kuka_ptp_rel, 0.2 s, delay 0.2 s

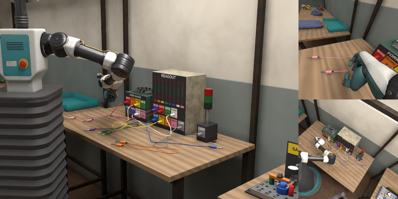R joints -36 73 124 48 -25 51, 364 -311 969, 1 45 -89, 100 -2 0, 12, tips 18 28 106, 17 67 108, 6 43 75, -10 40 66, -21 39 60. Torso joints 457. Base. Camera -1657 -751 1435, 98 7 -21, 8 -100 0

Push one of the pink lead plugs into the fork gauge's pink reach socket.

PTP_REL {A1 0.02, A2 -0.37, A3 0.17, A4 -0.44, A5 -0.21, A6 0.06}
GRIP(11.8)
SET_base({forward 3.1, left 2.3, turn_left -0.41})
